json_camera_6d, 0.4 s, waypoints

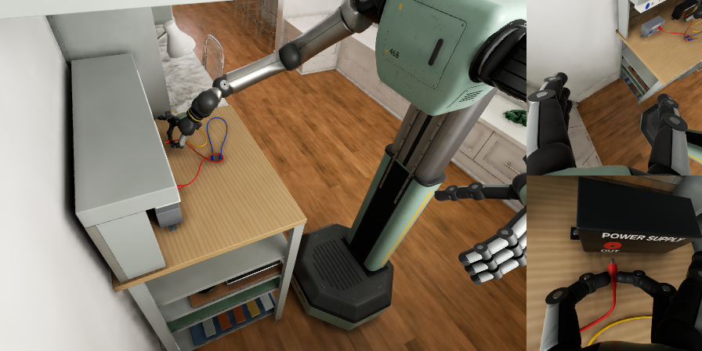R -363 -133 1161, -71 55 44, -38 -83 41, 6, tips 0 -14 129, 23 103 128, 0 10 131, -23 103 128. L 302 78 461, -77 41 49, 17 -60 78, 126, tips 0 76 145, 23 -74 147, 0 -74 147, -23 -74 147. Base. Camera 783, 5 -70 -71
{"right": {"position": [-0.363, -0.133, 1.161], "rotation": [-0.593, -0.122, -0.796, -0.382, -0.828, 0.411], "gripper": 0.006, "thumb": [0.000, -0.014, 0.129], "index": [0.023, 0.103, 0.128], "middle": [0.000, 0.010, 0.131], "ring": [-0.023, 0.103, 0.128]}, "left": {"position": [0.302, 0.078, 0.461], "rotation": [-0.617, -0.685, -0.387, 0.174, -0.599, 0.782], "gripper": 0.126, "thumb": [0.000, 0.076, 0.145], "index": [0.023, -0.074, 0.147], "middle": [0.000, -0.074, 0.147], "ring": [-0.023, -0.074, 0.147]}, "base": [0.000, 0.000, 0.000]}

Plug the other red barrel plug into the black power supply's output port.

{"right": {"position": [-0.370, -0.134, 1.156], "rotation": [-0.602, -0.117, -0.790, -0.376, -0.831, 0.410], "gripper": 0.000, "thumb": [0.000, 0.004, 0.115], "index": [0.023, 0.103, 0.128], "middle": [0.000, -0.018, 0.107], "ring": [-0.023, 0.103, 0.128]}, "left": {"position": [0.303, 0.078, 0.461], "rotation": [-0.617, -0.684, -0.388, 0.174, -0.600, 0.781], "gripper": 0.126, "thumb": [0.000, 0.076, 0.145], "index": [0.023, -0.074, 0.147], "middle": [0.000, -0.074, 0.147], "ring": [-0.023, -0.074, 0.147]}, "base": [0.000, 0.000, 0.000]}
